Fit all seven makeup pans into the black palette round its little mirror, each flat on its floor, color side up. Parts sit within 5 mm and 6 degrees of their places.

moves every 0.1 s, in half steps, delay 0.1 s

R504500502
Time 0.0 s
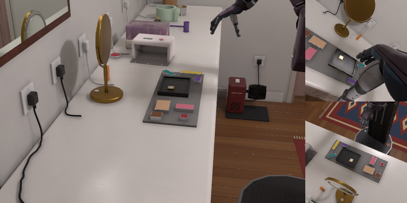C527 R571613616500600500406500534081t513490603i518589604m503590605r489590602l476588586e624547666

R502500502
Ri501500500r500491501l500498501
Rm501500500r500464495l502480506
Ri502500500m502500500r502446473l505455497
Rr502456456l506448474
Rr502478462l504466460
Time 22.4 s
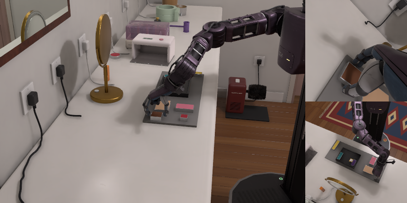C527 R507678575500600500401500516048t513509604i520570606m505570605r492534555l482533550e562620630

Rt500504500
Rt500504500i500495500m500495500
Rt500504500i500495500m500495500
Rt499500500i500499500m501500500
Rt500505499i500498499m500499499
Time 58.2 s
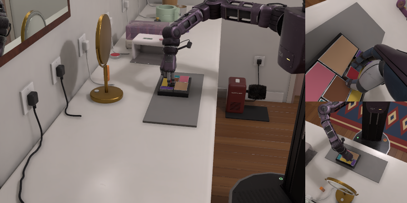C527 R523674640504599516483517403023t513521604i520556606m506556605r491535547l482535543e571609697

R502482498
R502482498
hold
R502494500
hold
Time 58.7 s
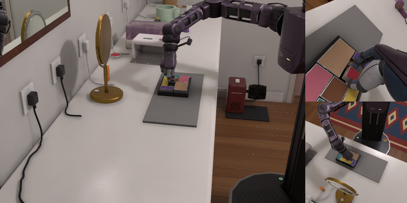C527 R523671640504599516483517403023t513521604i520556606m506556605r491535547l482535543e571607697

hold
hold
R504486498494500500500
R504478500486500502500
R504488502482500504500
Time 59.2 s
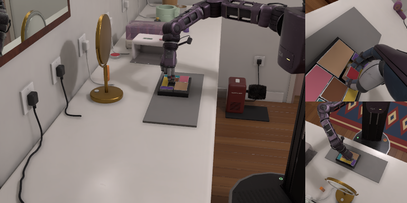C527 R523669640504599513483514402023t513521604i520556606m506556605r491535547l482535543e571607698

R504502502478498504500
R502512502482498502500
R502512502490500502500
R502508500496500502500
hold
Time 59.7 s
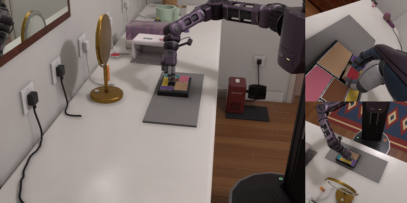C527 R523670640502600499484500401023t513521604i520556606m506556605r491535547l482535543e575611703

R502500498
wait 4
R502502498
R502504498500500498500
R502508498
R502508498
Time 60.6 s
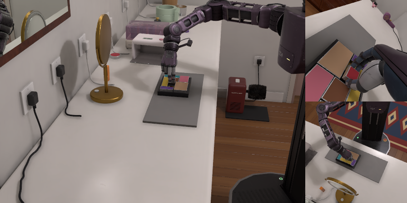C527 R523671640502600499484499401023t513521604i520556606m506556605r491535547l482535543e575612703

R502508500e500498500
R502508502
R500506498510500500500
R500504494518500498500
R500502492522500496500
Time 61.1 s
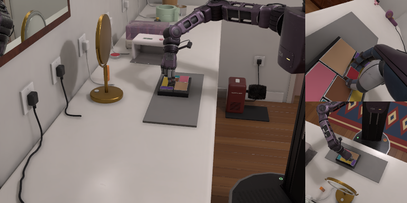C527 R523673640503600503484504401023t513521604i520556606m506556605r491535547l482535543e574612702

R502502492522502496500
R502500496516502498500
R502500498
hold
hold
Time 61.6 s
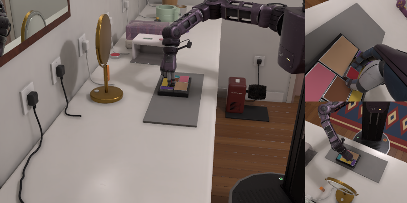C527 R523674640505599516483517403023t513521604i520556606m506556605r491535547l482535543e571609697

hold
hold
R502498498
hold
R502498496
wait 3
R502500500t500506499i500497499m499497499
R502502500t500501500i500499500m500499500
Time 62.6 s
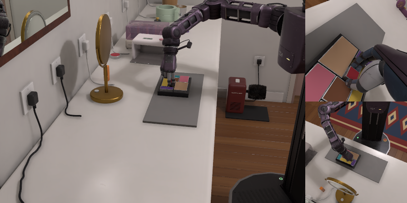C527 R523674640505599516483517403023t513521604i520556606m506557605r491535547l482535543e571609697

Rt500498500i500502500m500502500
R502496498t500496500i500504500m501505500
R502482498i500504500m500504500
R504464498t500499500m500501500r500500501l500500501
R516450494498506502500t500492500i500510500m500509500r500498502l500500502
